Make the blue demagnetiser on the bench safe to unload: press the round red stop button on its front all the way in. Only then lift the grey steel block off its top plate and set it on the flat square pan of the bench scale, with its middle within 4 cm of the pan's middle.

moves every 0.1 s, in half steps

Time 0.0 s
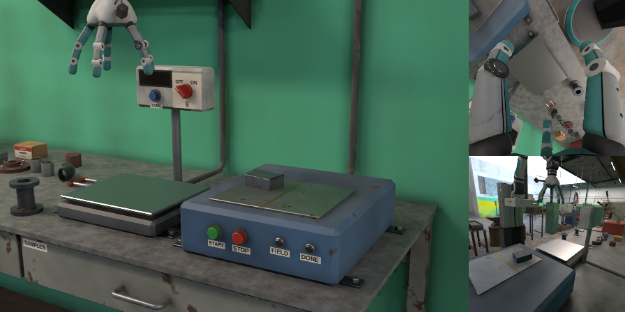C513 R434523563500600500414500551158t500410647i585472647m553573647r447573647l415472647e374413495

R499498497
Rt500508503i496502502m498497502r503497502l504502502
Rt500537510i482508507m488484507r512485507l518508507
Rt500568507i461516510m475467510r526467510l538517510
Rt500589489i451519507m468457507r533459507l548521507
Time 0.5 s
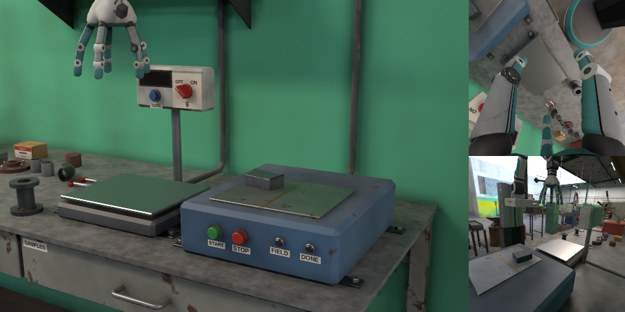C513 R434523563500600500414500551115t500447657i569480653m542558653r458559653l431480653e374413495

Rt500575476i455517502m471462502r530462502l544519502
Rt500543479i473510499m483476499r518477499l527511499
Ri492504499m495493499r505493499l509504499
Rt500505496i498501499m499498499r501498499l499500500
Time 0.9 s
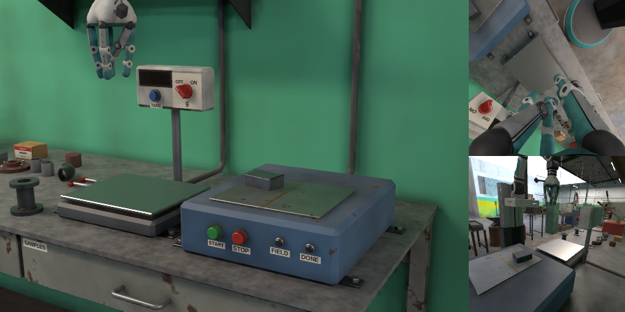C513 R434523563500600500414500551035t500520635i528495656m516523656r486524656l471497656e374413495

Rt500496503i495500491m495492491r502496491l505499491
Rt500489507i493499475m497495475r502494475l508498474
Rt500485509i499496458m501501458r498499458l503495458
Rt500482511i506495464m503505465r496504463l495494463
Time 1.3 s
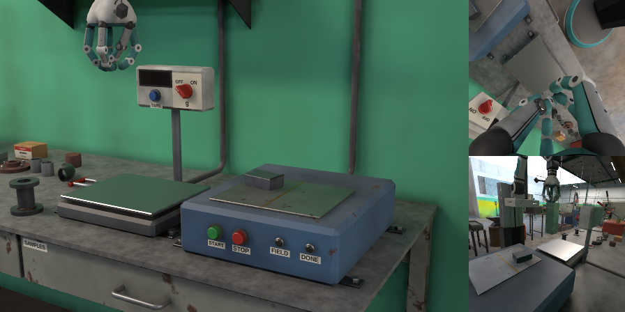C513 R434523563500600500414500551022t500516637i518495630m513515632r487517632l482496630e373413495

Rt500484510m502506477r498504479l493496479
Ri504499493r498504495l496498493
Ri502499497m502503497r498502497l498499498
Rm501502498r499501497
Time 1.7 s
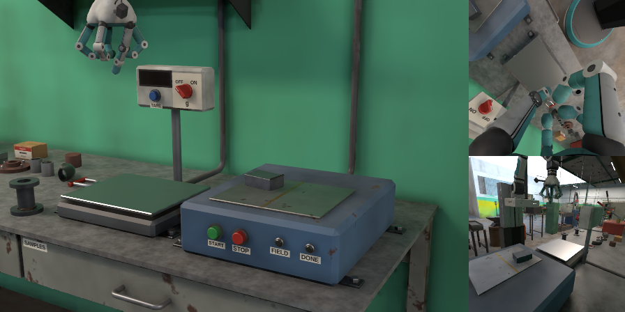C513 R434523563500600500414500551019t500500647i525492609m515521609r485521611l475492609e373413495

R505504491501502503500m501501499l499500499
R511510483503506506500
R521520470507514513500
R531532455511520517500
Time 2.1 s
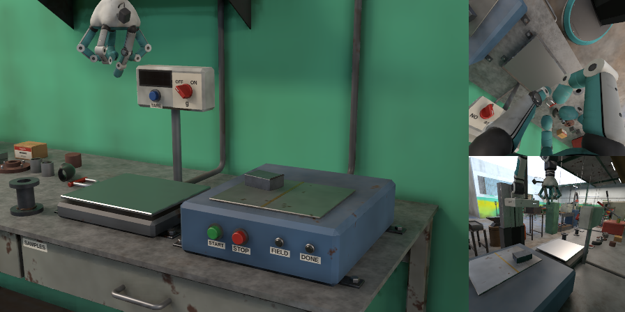C513 R436526559494600503418493557020t500500647i525491608m516522608r484522608l474492608e378414494

R536540445514524521500
R540542442515526522500
R540542442517528523500
R537542443518530521500
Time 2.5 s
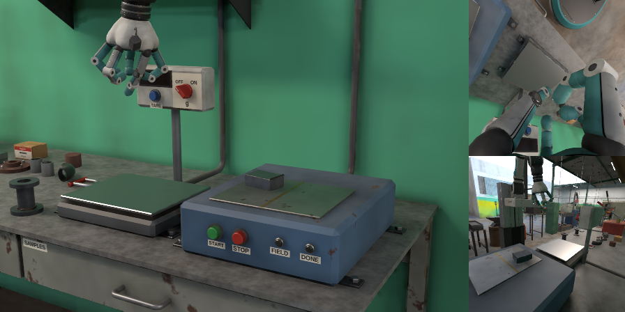C513 R443534549481597516431476568020t500500647i525491608m516522608r484522608l474492608e385417491

R537542443517530518500
R537542443518530517500
R535542444518530517500
R533544443519530515500
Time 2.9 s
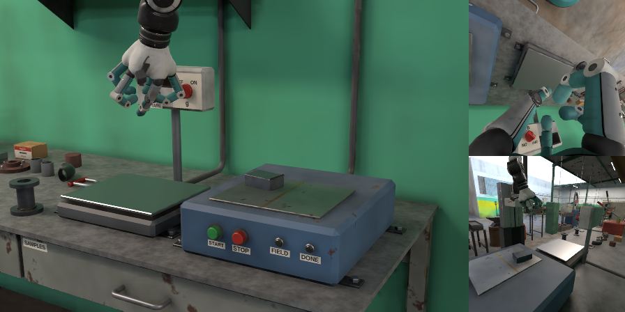C513 R451543538474590533452458577020t500500647i525491608m516522608r484522608l474492608e396421485

R535542444520530513500
R535542444519532510500
R534542445519532510500
R532542445520534509500
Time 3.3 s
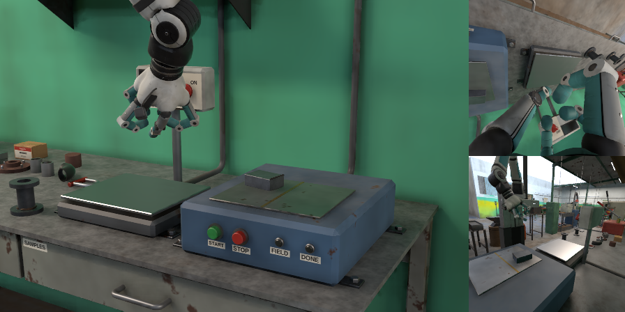C513 R459552527476582552475443578020t500500647i525491608m516522608r484522608l474492608e406427478

R535544444519534508500
R533544443518534505500
R533544443519534503500
R533544443517536502500
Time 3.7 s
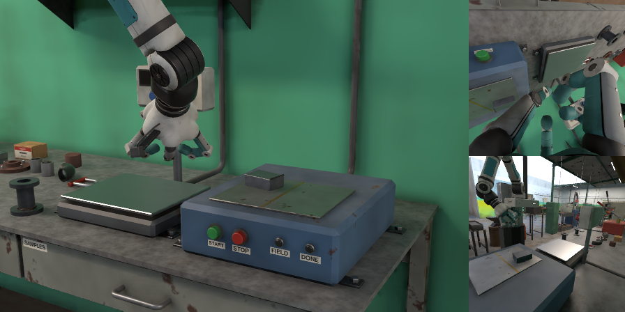C513 R467562515487572568497431573020t500500647i525491608m516522608r484522608l474492608e414435468

R534546441515536501500
R535548439514536499500
R537548440515536497500
R537548440514538496500
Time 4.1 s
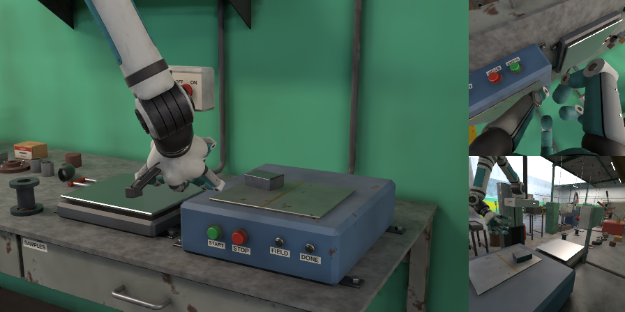C513 R477573501509563577517423561020t500500647i525491608m516522608r484522608l474492608e422446456

R538550437512538495500
R539552435508538493500
R543560446506534492500
R549568463506530489500
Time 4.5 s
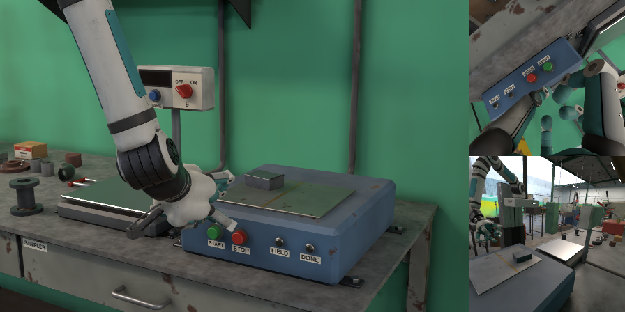C513 R485584490529558576527418551020t500500647i525491608m516522608r484522608l474492608e425455449

R547566493504524488500
R538554527501518489500
R525536543500512491500
R518518539
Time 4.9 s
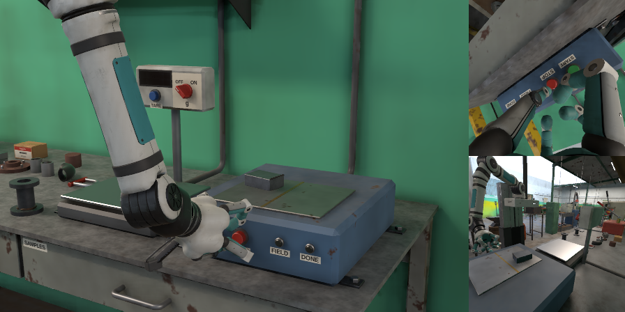C513 R494596492543553573528415546020t500500647i525491608m516522608r484522608l474492608e430467452

R510506524
hold
hold
hold
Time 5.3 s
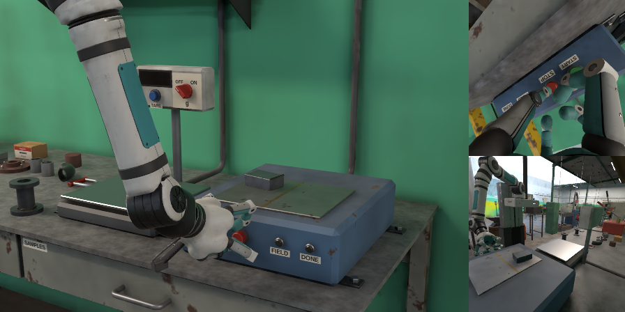C513 R496597495544553572528415546020t500500647i525491608m516522608r484522608l474492608e431469454

hold
R497496501
R495494502
hold
hold
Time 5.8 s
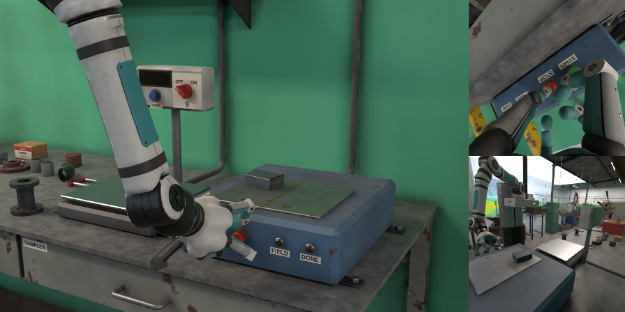C513 R495596495544553572527415546020t500500647i525491608m516522608r484522608l474492608e431468454

hold
hold
R500500504
R500502509
R500502509
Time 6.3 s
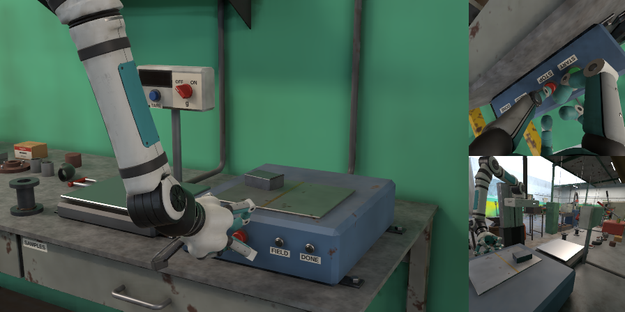C513 R496597497544553573528415546020t500500647i525491608m516522608r484522608l474492608e431469455

R500502509
R502500510
R502498508
R502498508
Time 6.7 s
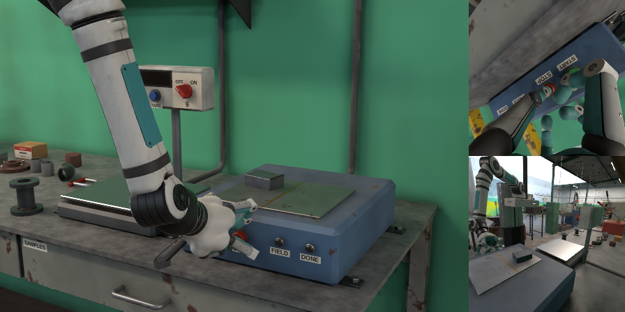C513 R497597498544553572527415546020t500500647i525491608m516522608r484522608l474492608e431469456

R502498508
R502498508
R502498508
R502498508
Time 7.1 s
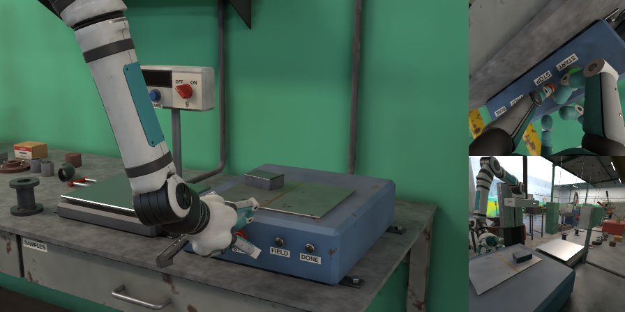C513 R498597500544553572528415546020t500500647i525491608m516522608r484522608l474492608e431470457

R502498508
R504498509
R499498502
hold
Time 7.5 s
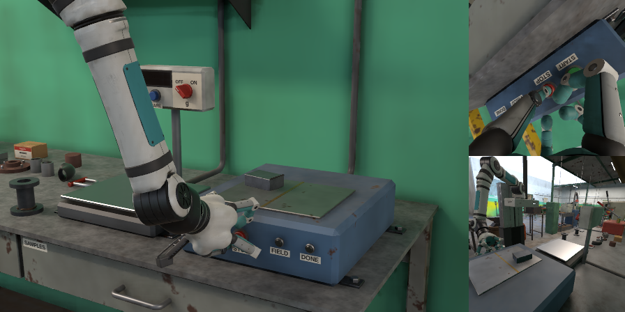C513 R498597500544553572528415546020t500500647i525491608m516522608r484522608l474492608e431470457

R499500502t500501499
hold
hold
hold
R497496501502500501500
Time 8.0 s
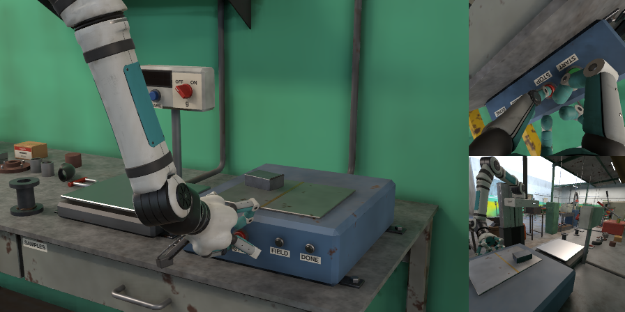C513 R497597500543553573528415545020t500500646i525491608m516522608r484522608l474492608e431470457

R493496492505498507500
R489494483509494514500
R485490474510494524500
R483484468511496531500
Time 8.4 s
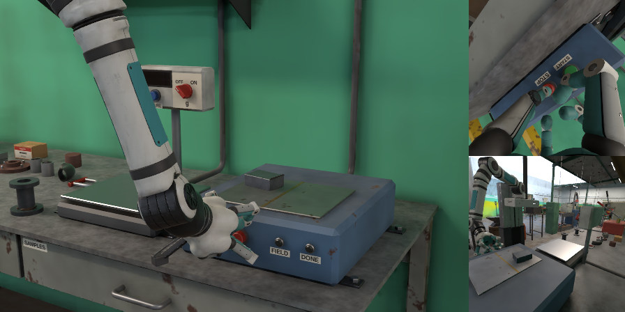C513 R495596495533554578540418540020t500500646i525491608m516522608r484522608l474492608e431470452

R486468475509494534500
R492456485506490535500
R499450497499488536500
R503448504493488535500
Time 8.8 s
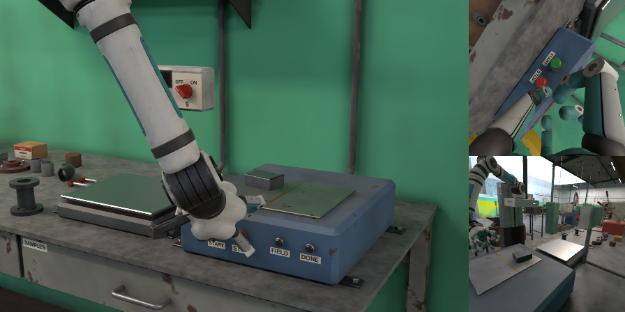C513 R494588493515558580555428543020t500500646i525491608m516522608r484522608l474492608e430466451

R503448506487488532500
R504452505485488528500
R502462505485490524500
R501474503487494516500
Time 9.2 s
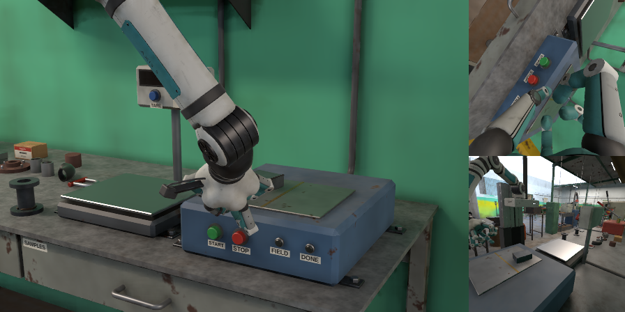C513 R494579494497568574564445553020t500500646i525491608m516522608r484522608l474492608e428461455

R499486502494498508500
hold
hold
hold
Rt500495502i501500504m500501504r499501504l499499504
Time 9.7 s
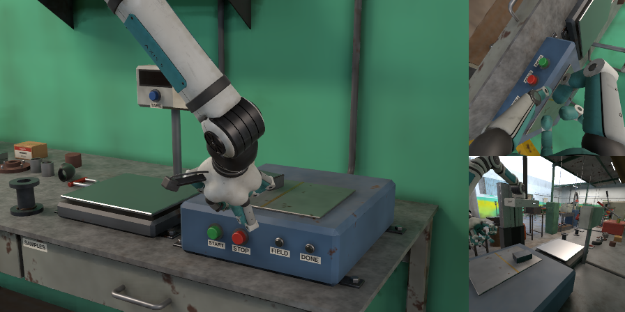C513 R494578494495569573565447555021t500499647i526491609m516522609r484522609l474492609e428460455

Rt500473509i509497521m506508521r494508521l491497521
Rt500441509i532490537m520527537r480527537l468490537
Rt500430501i547485532m529540532r471540532l453485532
Rt500444493i549485515m530541515r470541515l451484515
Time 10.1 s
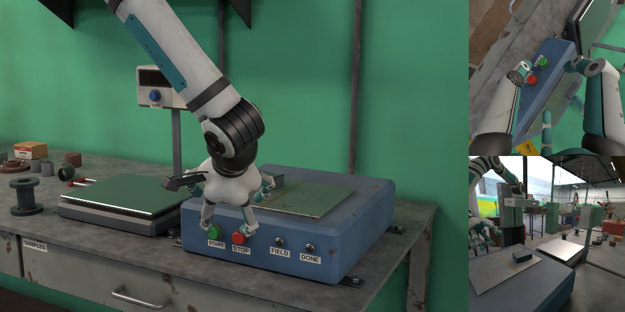C513 R494578494495569573565447555117t500434654i563479647m539554647r461554648l437480647e428460455

Rt500465490i531490502
Rm509513498r491513498
Rt500493497i505498499
Rm501502500
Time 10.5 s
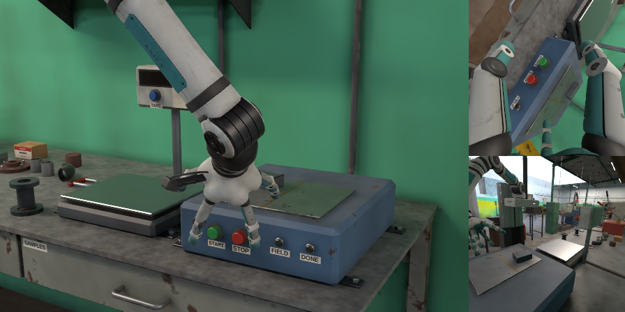C513 R494578494495569573565447555158t500410646i586472646m553573646r447573646l415473647e428460455

hold
R498494504497498501500t500507500i497501500m498497500r502498500l502501500
R502484513495496502500t500511500i494502500m496494500r504495500l505502500
R508472527491492504500t500512500i491503500m495493500r505493500l508503500
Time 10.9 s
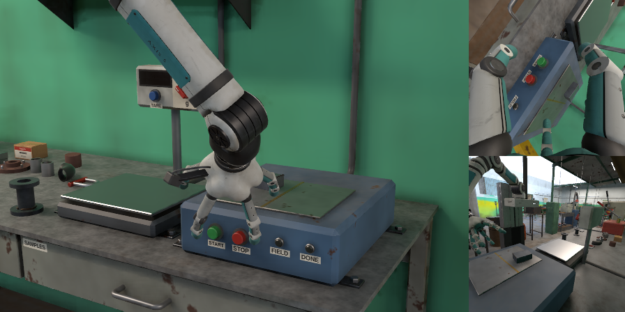C513 R495577496493570571564449557151t500419647i581474647m550568647r450569647l419474647e428460457

R515454544483488507500t500509500i491503500m494492500r506492500l509503500
R520442561475486509500t500506500i490503500m494492500r506492500l510503500
R523436571468486508500t500504500i490503500m494492500r506492500l510503500
R526442575466488504500t500504500i490504500m494491500r506492500l510503500
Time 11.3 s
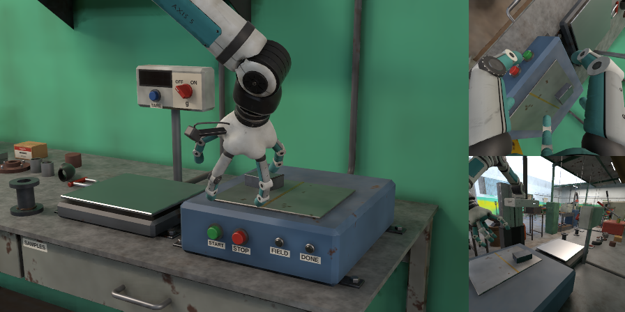C513 R500565509482582555560465572129t500427647i568478647m542558647r458559647l432478647e427456467

R527454580463492501500t500505500i490504500m493491500r506491500l511503500
R527470585462496498500t500506500i489504500m493491500r507491500l511503500
R527486589463500496500t500507500i489503500m493491500r507491500l511503500
R526502587465502493500t500508500i495501500m497496500r506492500l504502500
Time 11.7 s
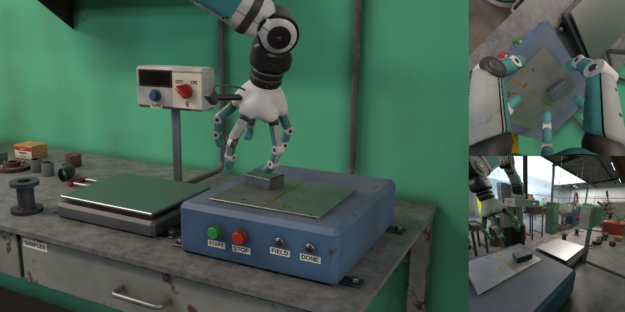C513 R506561526482594530558486580106t500435647i556482647m534547647r466548647l444482647e426460482

R525518581465506488500t500508500i495501500m497496500r503496500l504502500
R524526579466508487500t500508500i496501500m498497500r502497500l504501500
R522528573470510484500t500501500i494502499m496495499r503495499l506502499
R518528564475512482500t500514498i476508495m485479495r515479495l525508495
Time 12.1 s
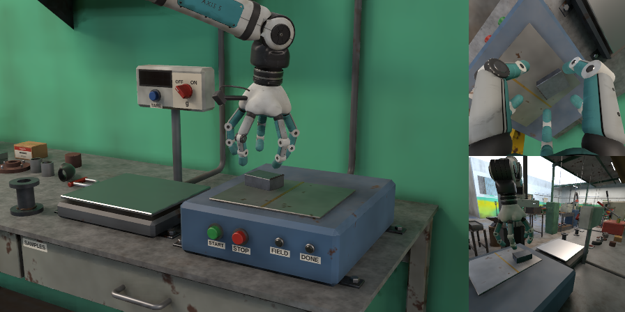C513 R512567542492599508563499578092t500442647i550484646m531543646r470542646l450484646e426475497

R513522548482510483500t500502500i500501500m500499500r499500500l501500500
R506516531487506486500t500501500i506498501m504505501r496505501l494498501
R501506514r493510502
R498500504499502497500
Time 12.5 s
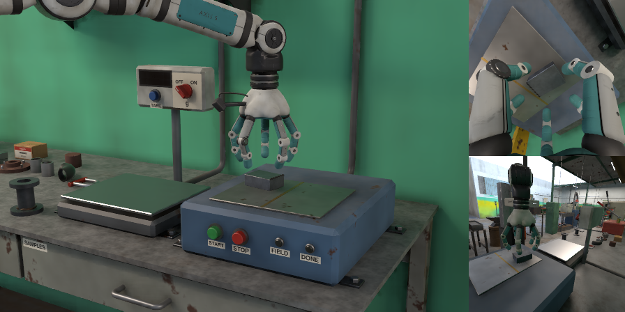C513 R514570547500600500566500575090t500446646i550484646m531543647r469542647l450484647e425485503

hold
hold
hold
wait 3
R496514495
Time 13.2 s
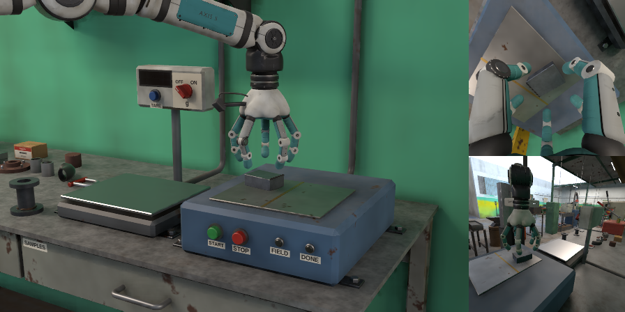C513 R514570548500600500566500575092t500446646i551483646m532544647r469543647l449483647e425485503

R497530494500502500500
R497538494
R497532496t500502500i499501500m499499500r501498500l502501500
R496528498t500505500i495502500m497496500r503496500l505502500
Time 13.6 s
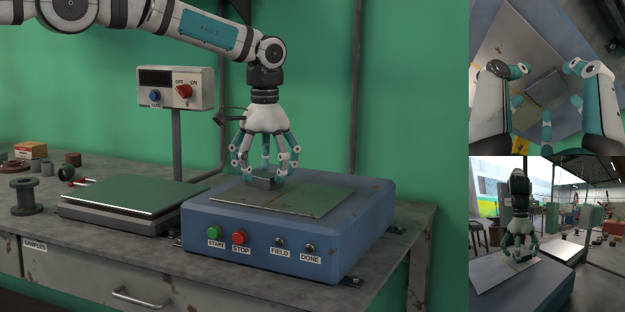C513 R514578547500600500567500575090t500447646i551484646m531543647r469543647l449484647e425490503

R496524498t500508500i492503500m495493500r505493500l508503500
Rt500510500i490503500m494491500r506491500l510503500
R496502498t500511500i489503500m493491500r507491500l511503500
Rt500511500i489503500m493490500r507490500l511504500
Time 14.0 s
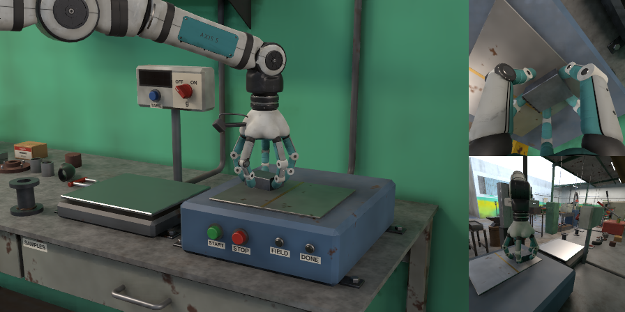C513 R514581547500600500567500575066t500460646i542486647m524534647r476533647l459487647e425494503

Rt500511500i501500500m493490500r507491500l504501500
Rt500511500m500500499r500500499l500500499
Rt500505498i486505496m493490495r507489495l514505495
Rt500514492i468510487m483477486r516476486l531510487
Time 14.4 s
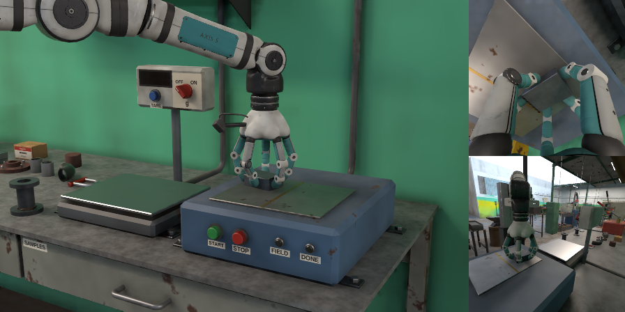C513 R514581547500600500567500575054t500468646i542487647m521530646r479530646l461488646e425494503

Rt500525484i454514475m475464475r525464474l544514475
Rt500528483i452515471m477464474r524464472l546515471
Rt500528483m483466477r518465475
Rm486466478r514465477l546515471
Rm487465478
Rm488465478r513464477
hold
Rt500528483m489464478r512464477
hold
R496494498m490464478r511463477l546515470
Rt500529482m491464478r510463477
hold
Ri452516470m492464479r509463478l546516470
hold
Rt500530481m493463479r507463478
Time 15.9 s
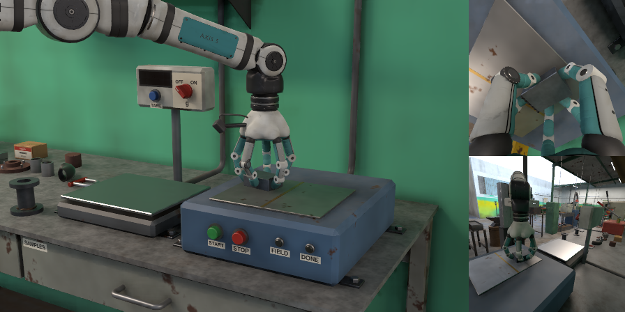C513 R514581547500600500567500574046t500468645i541487646m514527644r486527644l462487646e425494503

R496484500
R494470499m495463480r506462479l546516469
R486452504
R474440511
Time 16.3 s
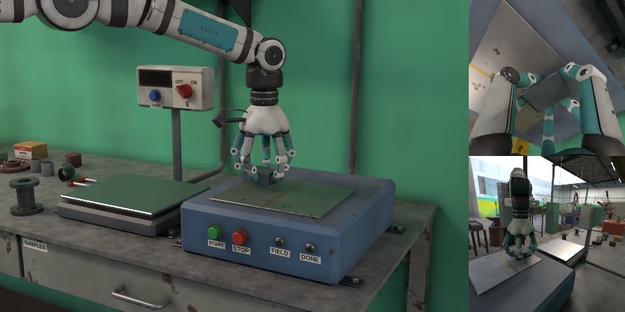C513 R513577547500600500567500574046t500468645i541486646m514527644r486527644l462487646e425487503

R454444523i452516469m497463480r504462479
R429464535
R411486543
R404496548i452517469m498462481r502462480l547517469
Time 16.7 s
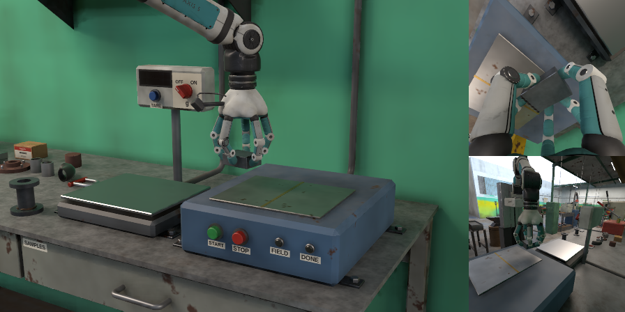C513 R500571554500600500567500575046t500468645i541486646m515527644r486527644l462487646e419467507

R402500547
R402500547m500462480l547517468
R402500547i452517468m500462480r501461480
R404500548
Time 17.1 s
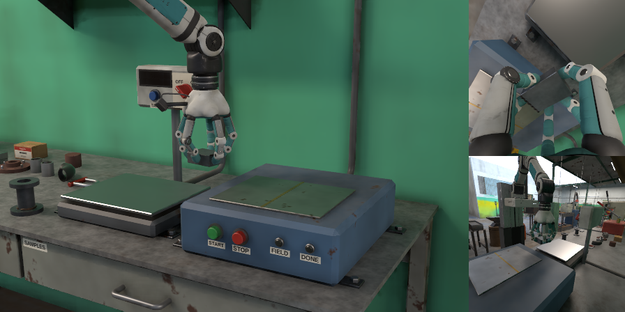C513 R480572565500600500567500575046t500468645i541486646m515527644r485527644l462487646e410455512

R404502548
R404500548
R404500548
R404502548
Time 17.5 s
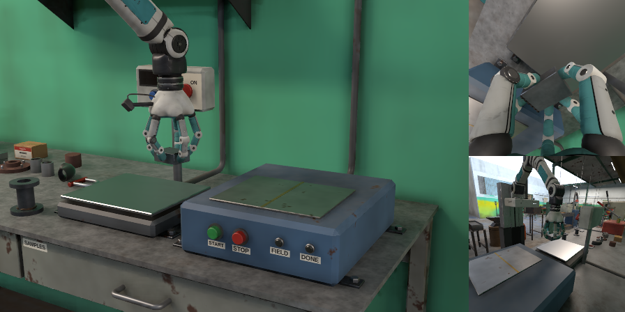C513 R460574576500600500567500575046t500468645i541486646m515527644r485527644l462487646e401449518

R406512547m501462481r500461480
R410524545
R426544537
R450564525
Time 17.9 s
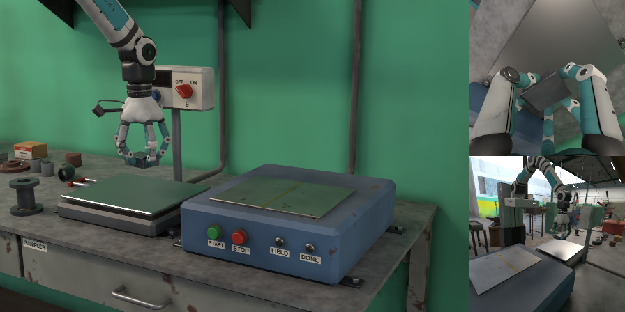C513 R440582586500600500567500574046t500468645i541486646m515527644r485527645l462487646e394452527

R472568514
R487556507
R494536503
R496520498
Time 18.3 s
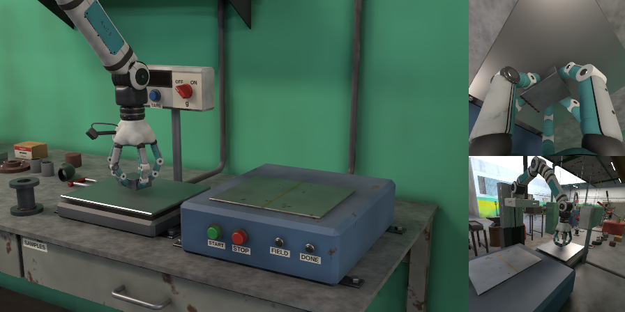C513 R437593588500600500567500574046t500468645i541486646m515527644r485527645l462487646e394458530

R498508499
R499506497
R499502497i452516468m501463482r500462481l547516467
hold
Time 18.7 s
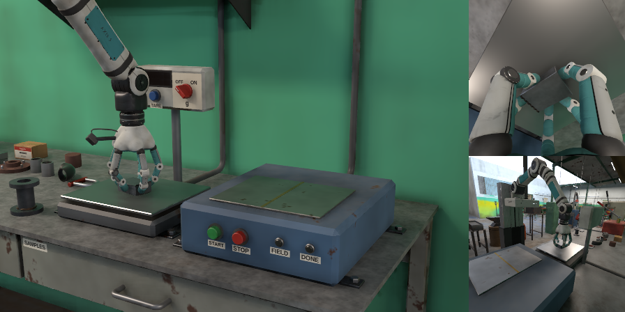C513 R437596588500600500567500575046t500468645i541486646m515527644r485527645l462487646e395460530

R499496497
Ri452516469l547516468
hold
R499500497t500516492i472509489m498479492r502479492l527509488
Rt500501500i499500500m500499500r500499500l501500500
Rt500499500i500500501m501500500r499500500l500500501
Ri500501500m501500500r499500500l500501500
Ri500501500m501500500r499500500l500501500
Rt500500499m501500500r499500500
Rt500496500i503499499m504503500r496503500l497499499
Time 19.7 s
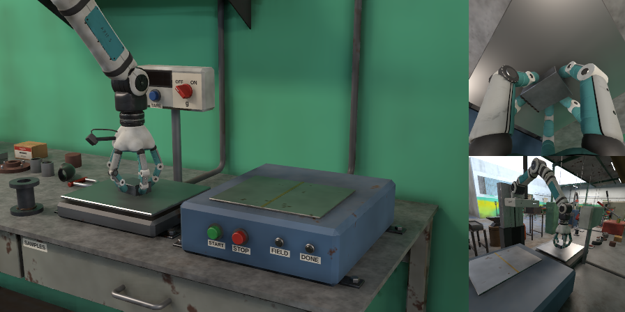C513 R437596588500600500567500575051t500465645i543486647m515529645r485529645l459487647e395460531

Rt500488501i508497499m511510501r488510501l492497499
Rt500485502i511496500m516514501r484514501l489496500
Rt500487501i510497500m512511501r488511501l490497500
Ri505499500l495499500
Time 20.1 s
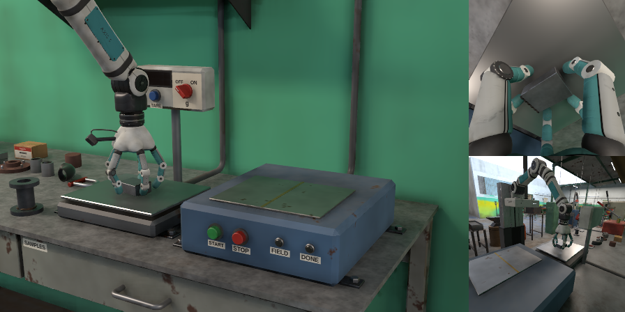C513 R437596588500600500567500575084t500450647i553482647m529541646r471541646l449483647e395460531

Ri501500500r498502500l499500500
R501488498i498501500l502501500
R501474498i497501500
R500452496i497501500
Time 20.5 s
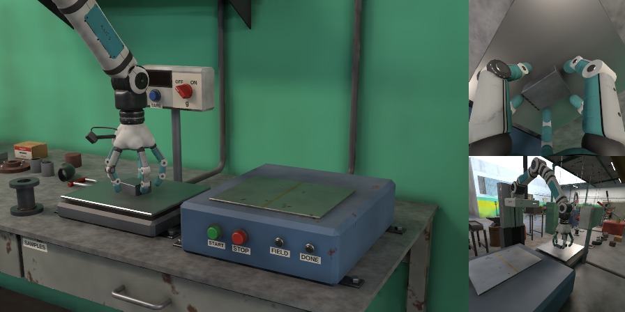C513 R437594588500600500567500575090t500447646i553483646m531543646r469543646l449483646e394459530

R498430492i497501500
R492416482
R480414465
R472420451
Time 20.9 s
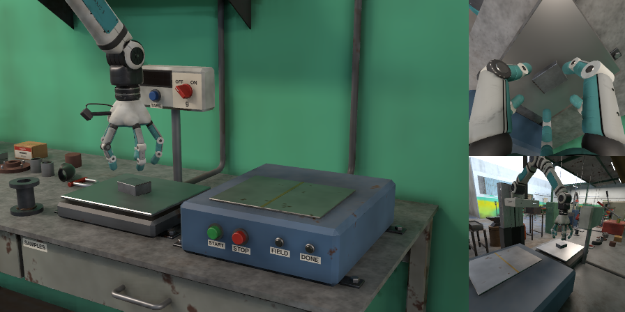C513 R435578585500600500567500575090t500447646i551484647m531543646r469543646l450484646e391445524

R468426445
R471438448
R477454458
R485472474
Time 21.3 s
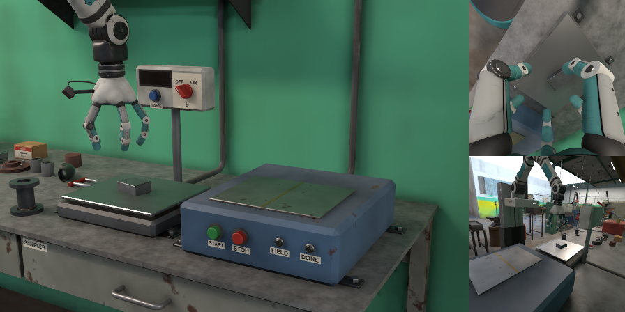C513 R429565575500600501567499575090t500447646i551484647m531543646r469543646l450484646e385431516

R495486488
hold
hold
hold
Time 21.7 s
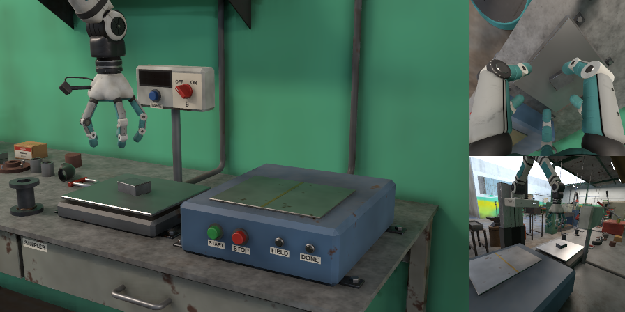C513 R428564573500600500567500575090t500447646i551484647m531543646r469543646l450484646e384430515

hold
hold
R502500496
R502502496
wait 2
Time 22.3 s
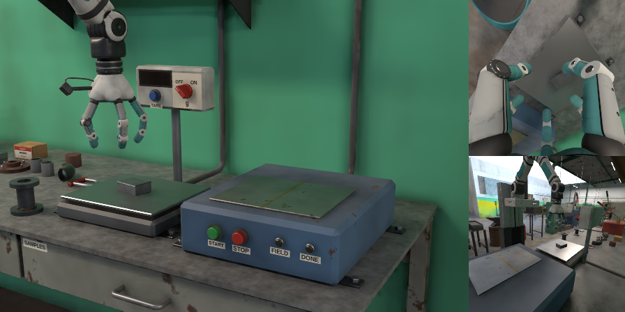C513 R428564573500600500567500575090t500447646i551484647m531543646r469543646l450484646e384430515

hold
hold
hold
hold
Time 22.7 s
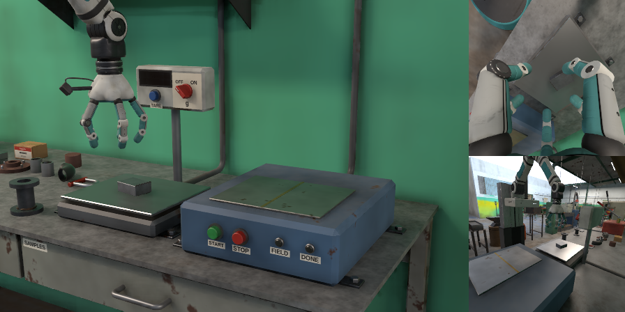C513 R428564573500600500567500575090t500447646i551484647m531543646r469543646l450484646e384430515

hold
hold
